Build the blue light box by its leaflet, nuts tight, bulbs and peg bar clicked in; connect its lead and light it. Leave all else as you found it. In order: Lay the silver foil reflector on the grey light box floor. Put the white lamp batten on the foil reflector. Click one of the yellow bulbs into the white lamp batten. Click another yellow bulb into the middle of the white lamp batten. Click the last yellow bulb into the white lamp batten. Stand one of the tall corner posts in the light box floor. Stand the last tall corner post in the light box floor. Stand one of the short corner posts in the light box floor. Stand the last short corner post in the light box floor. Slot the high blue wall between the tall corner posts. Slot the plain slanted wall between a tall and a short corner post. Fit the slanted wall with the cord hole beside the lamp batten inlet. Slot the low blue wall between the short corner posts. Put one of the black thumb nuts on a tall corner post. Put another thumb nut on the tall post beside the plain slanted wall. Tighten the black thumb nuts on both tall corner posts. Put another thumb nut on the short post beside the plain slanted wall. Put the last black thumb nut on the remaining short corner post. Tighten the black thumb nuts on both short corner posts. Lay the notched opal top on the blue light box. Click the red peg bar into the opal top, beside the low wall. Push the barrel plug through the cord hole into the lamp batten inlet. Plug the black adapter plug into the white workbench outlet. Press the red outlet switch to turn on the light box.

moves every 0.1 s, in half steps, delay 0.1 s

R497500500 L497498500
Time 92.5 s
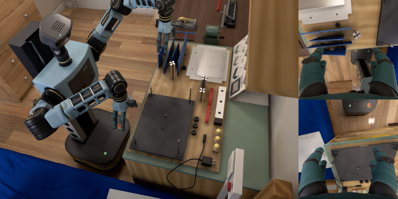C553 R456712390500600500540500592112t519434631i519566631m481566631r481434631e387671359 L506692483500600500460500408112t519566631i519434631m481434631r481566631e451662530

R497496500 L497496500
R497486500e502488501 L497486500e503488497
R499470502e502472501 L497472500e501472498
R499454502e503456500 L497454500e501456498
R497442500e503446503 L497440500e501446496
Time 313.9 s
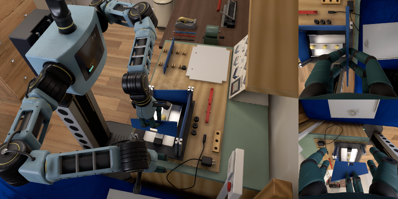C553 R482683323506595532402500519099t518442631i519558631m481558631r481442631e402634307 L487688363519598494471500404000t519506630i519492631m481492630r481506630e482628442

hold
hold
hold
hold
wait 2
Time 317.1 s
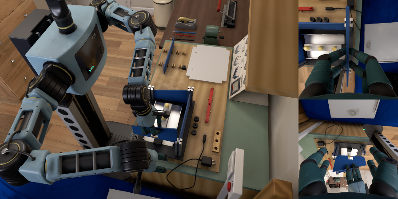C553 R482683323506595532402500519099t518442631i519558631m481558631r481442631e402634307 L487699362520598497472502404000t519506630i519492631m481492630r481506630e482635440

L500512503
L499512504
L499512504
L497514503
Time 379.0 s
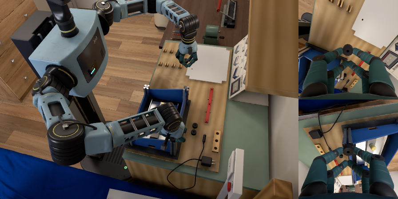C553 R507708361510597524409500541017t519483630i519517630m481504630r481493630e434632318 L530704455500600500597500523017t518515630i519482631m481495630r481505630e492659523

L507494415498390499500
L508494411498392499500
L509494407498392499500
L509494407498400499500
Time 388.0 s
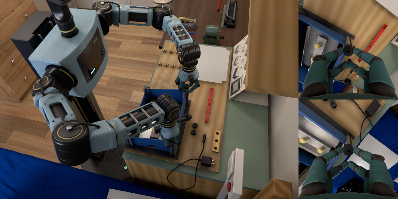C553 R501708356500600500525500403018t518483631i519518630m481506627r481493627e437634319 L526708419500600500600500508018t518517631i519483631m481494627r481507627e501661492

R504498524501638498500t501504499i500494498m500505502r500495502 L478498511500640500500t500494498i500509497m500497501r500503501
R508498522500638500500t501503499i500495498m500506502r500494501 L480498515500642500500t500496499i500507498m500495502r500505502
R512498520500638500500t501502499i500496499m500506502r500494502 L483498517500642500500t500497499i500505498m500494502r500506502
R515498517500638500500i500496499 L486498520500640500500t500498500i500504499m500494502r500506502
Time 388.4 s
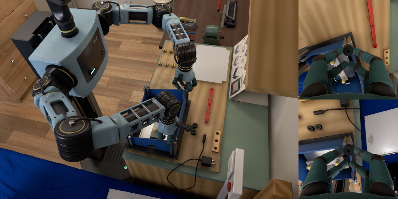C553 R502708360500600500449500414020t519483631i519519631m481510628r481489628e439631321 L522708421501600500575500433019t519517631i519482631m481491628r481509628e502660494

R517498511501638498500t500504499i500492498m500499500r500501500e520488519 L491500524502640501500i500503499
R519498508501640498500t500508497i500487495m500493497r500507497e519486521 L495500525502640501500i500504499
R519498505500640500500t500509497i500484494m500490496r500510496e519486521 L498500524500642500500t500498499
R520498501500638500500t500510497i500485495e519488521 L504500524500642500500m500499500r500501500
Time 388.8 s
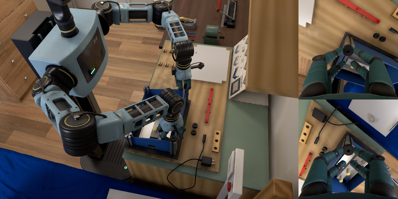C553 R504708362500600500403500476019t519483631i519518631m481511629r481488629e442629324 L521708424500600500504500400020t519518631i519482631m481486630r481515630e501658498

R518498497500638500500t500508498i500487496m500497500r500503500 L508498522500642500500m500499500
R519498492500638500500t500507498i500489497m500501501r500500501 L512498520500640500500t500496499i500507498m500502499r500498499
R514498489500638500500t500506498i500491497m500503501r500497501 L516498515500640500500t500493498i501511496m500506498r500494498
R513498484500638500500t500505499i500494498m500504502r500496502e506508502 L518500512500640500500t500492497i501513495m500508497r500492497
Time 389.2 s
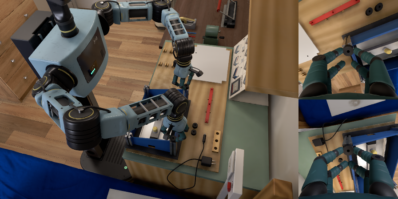C553 R508708361500600500415500553019t519483631i519518631m481507627r481492628e444628326 L522708427500600500430500429020t519518631i519482631m481485630r481515630e501657501

R508498484500638500500t500503500i500495499m500505502r500495502 L519500508500642500500i501512496
R505498481500640500500i500496499m500505502r500495502 L520498504500642500500t500494498i501510497m500502500r500498500
R501500480500640500500t500503499i500497499m500504501r500495501e496512492 L520498498500642500500t500495499i501508497m500498501r500502501
R496500479500638500500t500503499i500498499m500504501e492506491 L519498495500640500500t500496499i501508497m500497501r500503501
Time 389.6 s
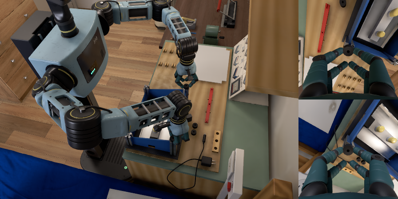C553 R510708358500600500478500597020t519482632i519518631m481511629r481488630e445628327 L525709429500600500400500501019t519517631i519483631m481492627r481508627e501656502

R492500481500638500500 L518498491500640500500t500497499i501506498m500496501r500504501
R490500484500630500500i500498499r500498500 L514500489498634499500i501505498m500495501r500505501
R490498490500596500500r500499500 L508500491498596499500i501504498m500496501r500504501
Rt500504499i500496499m500499500r500501500 L504498495498554499500t499495499i501508498m500501500r500499500
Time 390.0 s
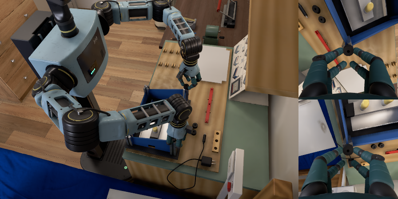C553 R509708354500600500560500580020t519482632i519518631m481515630r481484630e443628325 L529709427500600500437500578020t519518631i519482631m481487629r481513629e502655499

Rt500505498i500494498m500497499r500504499 Lt499492498i501512496m500506498r500494498
Rt500506498m500496499 Lt500490496i501517494m500510496r500490496
Rt500505498m500497499 Lt500491497i501515495m500507498r500493498
Rm500499500r500501500 Lt500493498i501511496m500501500r500499500
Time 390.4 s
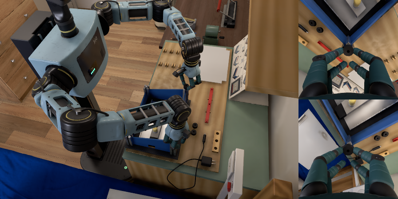C553 R509708354500600500571500570020t519482631i519518631m481513630r481486630e442627325 L529709426500600500450500586018t518517631i519483631m481492627r481508627e502655498

Rt500502499i500497499 L499498502500498500500t500497499i501505498r500501500
R499498502498498499500t500500501i500501500m500501500r500499500 L497500503500496500500t499500500i500500499m500499500r500501500
R500498503498488499500t500498500i500502500m500503500r500497500 L497500503500486500500t500502500i500498500m500497500r500503500
R502500504500472500500t500496500i500504500m500505500r500495500 L495500506500472500500t500504500i500496500m500495500r500505500
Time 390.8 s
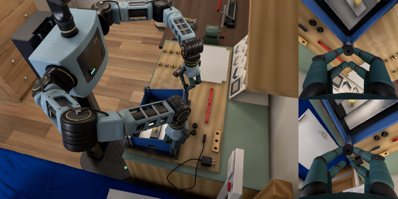C553 R509708354500600500570500572022t519481632i519519631m481513630r481486630e442627325 L529709426500600500448500585022t518519631i519481631m481492627r481509627e502655498

R502500510500444500500t500494499i500506500m500509501r500492501 L494498508500444500500t500506500i500494500m500490502r500509502
R506500515500410500500i500504500m500509501r500493501 L488498511500410500500i500496500m500489503r500511503
R505498519500382500500t500498500r500494501 L483498512500382500500t500502500m500490503r500510503
R504498521500366500500m500504501 L478500511500366500500m500493502r500507502
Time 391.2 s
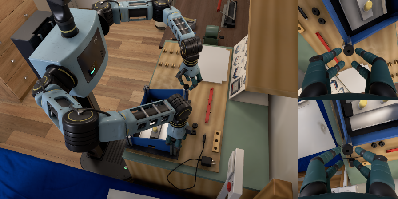C553 R510709355500600500541500591032t519475631i519524631m481521630r481479630e443628325 L529708428500600500422500563031t518524631i519477631m481482630r481518629e501655499

R498498522500362500500t500501500 L477500509500362500500r500504501
R495498522498360499500e507508504 L476498504500360500500m500497500r500503500
R491500521498360499500m500501500 L477498499500360500500m500498500r500502500
R486500520498360499500 L477498494500360500500
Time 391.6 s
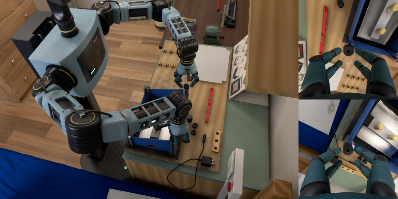C553 R510708359500600500455500589032t519476631i519524631m481523631r481477631e444631325 L525708429500600500402500479032t518524631i519476631m481477631r481523631e501656502

R482500519500360500500 L479500491500360500500
R479498514500360500500 L480500486500360500500
R477500509500360500500 L484498482500360500500e503500484
R478498505500360500500 L488498480500360500500
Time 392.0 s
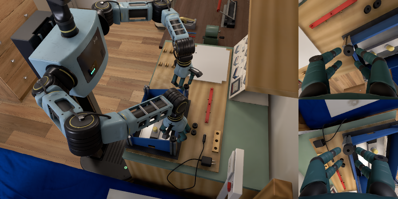C553 R507708362501600500405501530032t519476631i519524631m481524631r481477631e443633323 L522709427500600500447500415032t518524631i519476631m481476631r481524631e501658500

R476500501500360500500e486502489 L494498479500358500500
R477498497499360502500 L496498479500358500500
R478498492498360499500 L501500480500360500500
R479498488498360499500 L505500481500360500500
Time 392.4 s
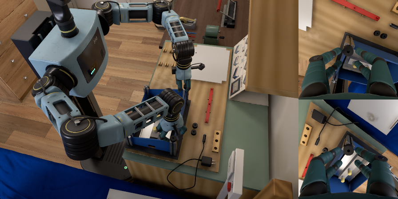C553 R503708361500600500412500452032t519476631i519524631m481524631r481477631e441634321 L521708423500600500525500403032t518524631i519476631m481476631r481524631e501658497

R481500485500360500500 L510500482500360500500
R485500483499360502500 L513498484501360498500
R490500481499360502500e489508491 L514498489501360498500
R495498481500360500500e491506492 L518500494500360497500
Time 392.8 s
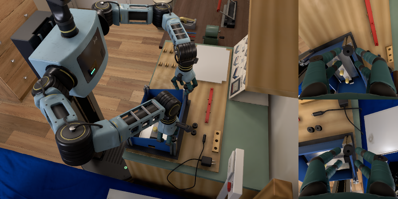C553 R501709359500600500464500407032t519476631i519524631m481524631r481477631e438635319 L523708420499600500582501442032t518524631i519476631m481476631r481524631e502659494

R499498479500360500500e494506495 L520500498498360499500
R504498480500360500500e498510496 L520500501498360499500
R508498481498360499500e501510498 L519498505500360500500
R511500483498360499500e504508501 L518498510500360500500
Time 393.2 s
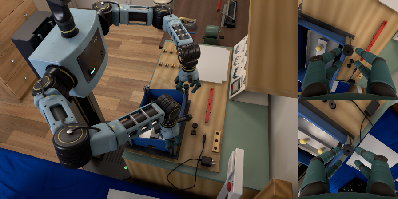C553 R501708355500600500542500409032t519476631i519524631m481524631r481477631e436636318 L526708420500600500598500519032t518524631i519476631m481476631r481524631e502660492

R514500486498360499500 L517500514500360500500
R516498490499360502500 L515500517501360498500
R519498495499360502500 L511498522501360498500
R521498499500360500500 L507498523500360500500
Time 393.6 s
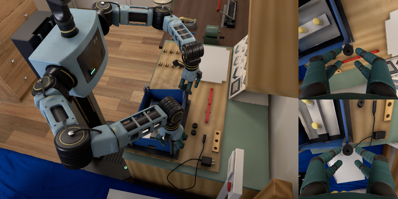C553 R504708353500600500595500467032t519476631i519524631m481524631r481477631e437638318 L529709421500600500555500584032t518524631i519476631m481476631r481524631e501661492

R517498501498384499500 L504498521498384499500
R509498502498426499500e512502507 L500500513500426500500
Re506496505
hold
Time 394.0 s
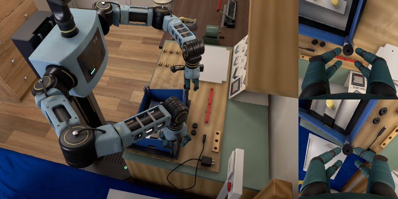C553 R507708353500600500596500528032t519476631i519524631m481524631r481477631e439639319 L530709424500600500496500600032t518524631i519476631m481476631r481524631e501663494

hold
hold
R497500500500504500500t500505500i500496500m500495500r500504500 L499498502498502499500t500495500i500504500m500504500r500496500
R496500502502508501500 L497498500498506499500
R494500501502522501500t500505500i500496500m500495500r500504500 L498498499498520499500t500495500i500504500m500504500r500496500
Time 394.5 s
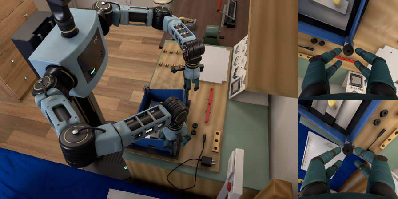C553 R507708353500600500596500529030t519477631i519523631m481523631r481477631e439639319 L530709424500600500495500600030t518523631i519477631m481477631r481523631e501663494

R492500501500540500500t500503500i500496500m500496500r500504500 L497498495500540500500t500497500i500504500m500504500r500496500
R486500501500574500500t500502499m500497499r500502499 L496498489500574500500t500497499i500504499m500503499r500497499
R480500502500604500500t500506498i500492498m500492497r500508498 L493498484500606500500t500493498i500510497m500510497r500490497
R478498505500626500500t500510496i500486495m500486494r500514495e491492495 L488498483500628500500t500488496i500517494m500516494r500484494
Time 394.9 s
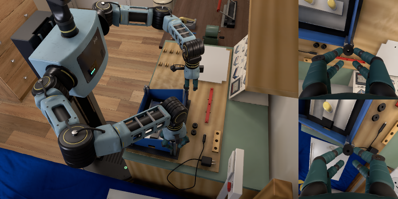C553 R506709353500600500600500508021t518481631i519519631m481518631r481482631e438639319 L530708423500600500515500599021t518518631i519481631m481482631r481518630e501663494

R478498508500636500500t500512496i500483493m500484494r500516494e493492496 L485498483500638500500t500488495i500518493m500516494r500485494
R480498512500640500500m500489495r500511495e496488499 L483498486500640500500t500487495i500518493r500489496
R482498516500640500500t500512496i500483493m500493497r500507497e499490502 L479498491500640500500t500490497i500515495m500503500r500497500
R486498520500640500500t500511496i500484494m500495498r500505498 L477498494500640500500t500492498i500512496m500500501r500500501
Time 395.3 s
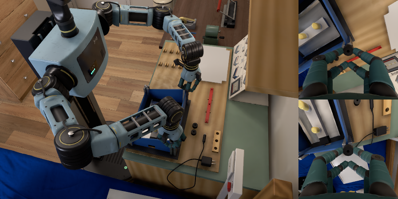C553 R502709354500600500573500431018t518483630i519517630m481506626r481494627e436637318 L528708420500600500584500554018t518516630i519483631m481494627r481506627e501661492

R489498522500640500500t500510497i500486495m500497499r500503499 L476498498500640500500t500494498i500510497m500498501r500503501
R494498523500640500500t500509497i500487495m500498499r500502499 L475498503500640500500t500495499i500507498m500496502r500504502
R498498524500640500500t500509498i500488496m500499500r500501500 L477498507500640500500t500496499i500505499m500495502r500505502
R502498523500640500500t500508498i500489496e516488513 L477500512500642500500t500497499i500504499m500494502r500505502
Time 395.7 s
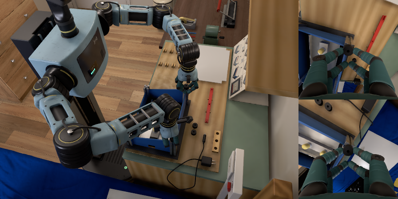C553 R501709357500600500511500401018t518483630i519517630m481506627r481493627e437636318 L525708419500600500599500486019t518517631i519482631m481492628r481509628e502660492

R505498522500640500500i500490497m500500501r500500501e519486515 L480500515500642500500i500504499m500495501r500505501
R509498520500642500500t501506498i500492497m500502501r500498501e520488516 L484500520500640500500t500497499i500503499m500496501r500504501
R513498519500642500500t501504499i500494498m500504502r500496501e520490516 L488500521500640500500t500498499
R517498514500640500500t500503500i500496499m500505502r500495502e520494516 L491500524500640500500t500497499
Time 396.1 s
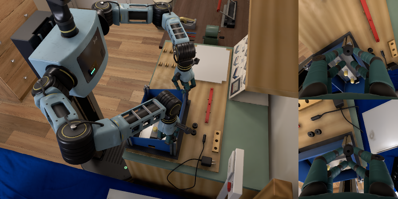C553 R502709360500600500436500423019t518483631i519518631m481507628r481492628e439634320 L522708421500600500558500419020t518517631i519482631m481486630r481514630e502658495

R518498510500640500500t500502500i500497499m500505502r500495502e520494516 L495500525500640500500t500496499i500506498m500502499r500498499
R519498505500640500500i500497499m500505501r500495501e519490518 L501498524500640500500t500494498i500509497m500505498r500495498
R520500501500640500500t500502499i500498499 L504498524500640500500t500493498i500510497m500506498r500494498
R520500498500640500500 L509498520500642500500
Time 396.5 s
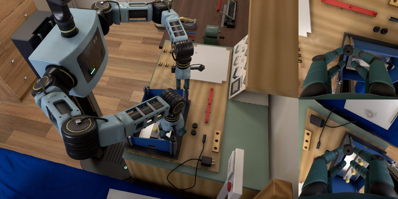C553 R506709362500600500400500503020t519482631i519519631m481513630r481486630e443633323 L521709425500600500472500404019t519517631i519482631m481488629r481512629e501657500

R519498492498640499500i500497499 L513498519500642500500
R514498489500640500500t500505499i500492498m500496499r500504499 L516498515500640500500t500494498i500507497m500499500r500501500
R513498484500640500500t500508497i500487496m500491497r500509497 L518500512500640500500t500496499i500506498m500497501r500503501
R510500482500640500500t500510497i500485495m500489496r500511496e506492508 L519500508500640500500i500504498m500496501r500504501
